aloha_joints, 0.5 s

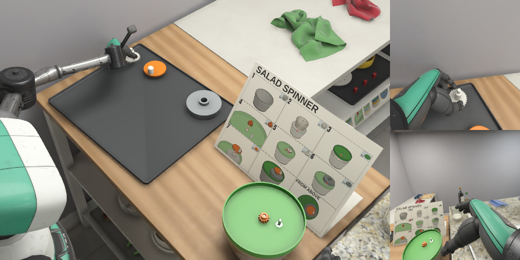R joints 21 62 26 119 -94 65 -136, 481 -305 1242, 38 69 -62, 92 -20 34, 96, tips 15 -12 123, 21 106 124, 4 106 125, -13 107 122, -28 104 102. L joints 56 72 -61 62 28 -55 136, 537 741 920, 62 25 -74, 33 -94 -4, 20, tips 15 -22 124, 15 -71 126, 7 -44 74, -10 -40 66, -21 -39 60. Torso joints 270. Base. Camera 149 -546 2035, 30 58 -76, 90 -44 1
[0.983, 1.263, -1.072, 1.082, 0.480, -0.955, 2.377, 0.21, 0.015, -0.022, 0.124, 0.015, -0.071, 0.126, 0.007, -0.044, 0.074, -0.010, -0.040, 0.066, -0.021, -0.039, 0.060, 0.363, 1.075, 0.447, 2.075, -1.643, 1.141, -2.375, 1.00, 0.015, -0.012, 0.123, 0.021, 0.106, 0.124, 0.004, 0.106, 0.125, -0.013, 0.107, 0.122, -0.028, 0.104, 0.102, 0.270, 0.000, 0.000, 0.000]

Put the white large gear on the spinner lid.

[0.984, 1.252, -1.072, 1.068, 0.473, -0.952, 2.379, 0.12, 0.015, -0.027, 0.124, 0.015, -0.064, 0.126, 0.007, -0.044, 0.074, -0.010, -0.040, 0.066, -0.021, -0.039, 0.060, 0.363, 1.075, 0.448, 2.075, -1.643, 1.141, -2.376, 1.00, 0.015, -0.012, 0.123, 0.021, 0.106, 0.124, 0.004, 0.106, 0.125, -0.013, 0.107, 0.122, -0.028, 0.104, 0.102, 0.270, 0.000, 0.000, 0.000]
